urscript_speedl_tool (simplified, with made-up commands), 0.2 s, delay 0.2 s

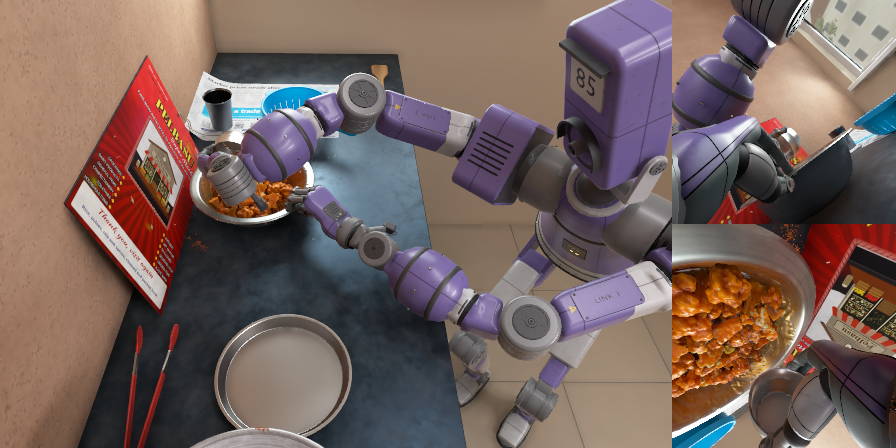R -220 673 867, 23 13 97, -86 49 14, 79, tips 15 0 124, 21 94 125, 4 94 126, -12 88 122. L -71 736 764, -64 57 51, 43 82 -38, 3, tips 15 -40 124, 21 -57 126, 4 -58 125, -13 -55 121. Camera 1652, 1 72 69, 100 -1 0

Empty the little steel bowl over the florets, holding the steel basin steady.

right: speedl(in_tool([0.000, 0.000, 0.000, 0.00, 0.00, 0.00]), a=5)
right: rq_move(85)
right: set_thumb([0.000, 0.000, 0.000])
right: set_index([0.000, 0.000, 0.000])
right: set_middle([0.000, 0.000, 0.000])
right: set_ring([0.000, 0.000, 0.000])
left: speedl(in_tool([0.000, 0.000, 0.000, 0.00, 0.00, 0.00]), a=5)
left: rq_move(255)
left: set_thumb([0.000, 0.000, 0.000])
left: set_index([0.000, 0.000, 0.000])
left: set_middle([0.000, 0.000, 0.000])
left: set_ring([0.000, 0.000, 0.000])
